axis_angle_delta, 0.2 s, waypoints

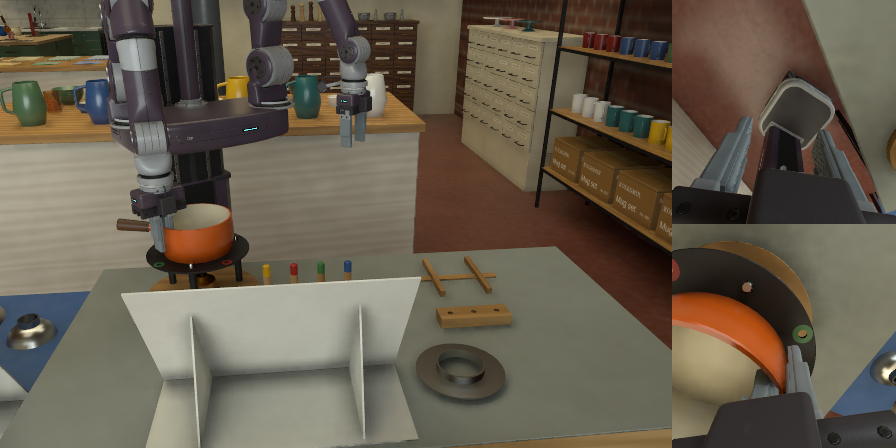R 388 -267 166, 0 0 -100, 10 -99 0, 9. L 318 282 290, -1 0 -100, 38 -93 0, 60. Base. Camera 1452 -599 645, -75 54 -38, 59 81 -1

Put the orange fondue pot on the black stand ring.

right position: -0.1 0.0 -0.3; rotation: 0.13 0.95 0.30 0.1; gripper: 2.5
left position: 0.0 0.0 0.0; rotation: -1.00 -0.06 0.07 0.1
base: 0.0 0.0 0.0
